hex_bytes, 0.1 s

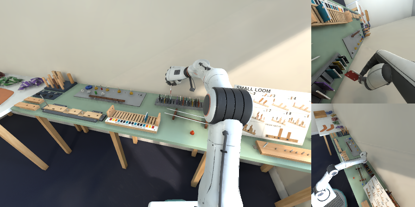R 121 473 830, 2 78 63, -97 -13 19, 0, tips 21 57 175, 23 76 178, 9 64 89, -14 61 79, -31 59 72. Camera 643, 0 62 78, 100 0 0

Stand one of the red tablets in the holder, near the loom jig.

8948F87B67FF839807FF5800800800800800800800800800800800800800800800
